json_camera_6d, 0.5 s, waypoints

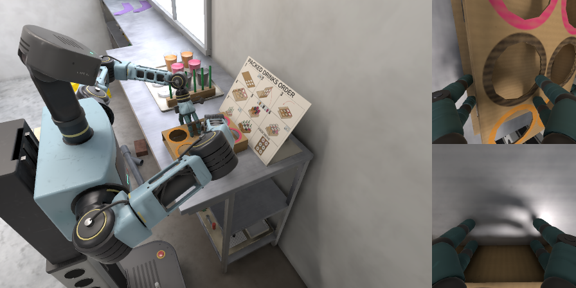R -9 86 1044, -2 71 71, -88 32 -34, 84, tips 18 -50 132, 19 50 131, -19 50 130, -19 -50 131. L -109 -61 1144, 20 91 36, 42 25 -87, 89, tips 19 53 131, 19 -52 131, -19 -52 131, -19 54 131. Base. Camera 1698, 1 -71 -70
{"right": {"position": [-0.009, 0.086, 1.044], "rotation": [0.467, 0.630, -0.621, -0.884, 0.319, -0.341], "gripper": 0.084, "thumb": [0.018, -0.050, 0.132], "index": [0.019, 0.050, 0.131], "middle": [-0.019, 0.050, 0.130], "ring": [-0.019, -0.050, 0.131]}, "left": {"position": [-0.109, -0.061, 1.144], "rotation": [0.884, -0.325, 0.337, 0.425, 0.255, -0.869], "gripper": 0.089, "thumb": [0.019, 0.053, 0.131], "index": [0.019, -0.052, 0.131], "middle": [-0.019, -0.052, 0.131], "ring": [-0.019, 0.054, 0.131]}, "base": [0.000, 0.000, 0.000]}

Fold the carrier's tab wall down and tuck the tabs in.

{"right": {"position": [-0.010, 0.086, 1.044], "rotation": [0.465, 0.629, -0.623, -0.885, 0.319, -0.340], "gripper": 0.084, "thumb": [0.018, -0.050, 0.132], "index": [0.019, 0.050, 0.131], "middle": [-0.019, 0.050, 0.131], "ring": [-0.019, -0.050, 0.132]}, "left": {"position": [-0.111, -0.063, 1.148], "rotation": [0.883, -0.324, 0.339, 0.426, 0.253, -0.869], "gripper": 0.072, "thumb": [0.019, 0.052, 0.132], "index": [0.019, -0.047, 0.132], "middle": [-0.019, -0.045, 0.131], "ring": [-0.019, 0.049, 0.132]}, "base": [0.000, 0.000, 0.000]}
